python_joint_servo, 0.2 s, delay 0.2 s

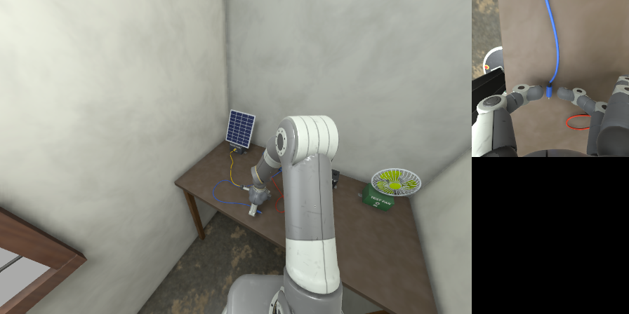R joints -6 33 2 119 -11 32 26, 518 61 975, 0 0 -100, 91 -41 0, 23, tips 0 -24 158, 30 123 159, 0 22 160, -30 125 157. Torso joints 892. Base. Camera 25 160 1771, 76 2 -65, 3 -100 0
arm.servo_j([-0.098, 0.575, 0.038, 2.082, -0.188, 0.560, 0.453])
arm.gripper.move(0.023)
arm.move_thumb(0.000, -0.024, 0.158)
arm.move_index(0.030, 0.123, 0.159)
arm.move_middle(0.000, 0.022, 0.160)
arm.move_ring(-0.030, 0.125, 0.157)
torso.move(0.892)
base.move(0.000, 0.000, 0.000)

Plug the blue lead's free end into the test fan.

arm.servo_j([-0.101, 0.624, 0.035, 2.079, -0.176, 0.507, 0.469])
arm.move_index(0.030, 0.125, 0.157)
arm.move_ring(-0.030, 0.124, 0.157)
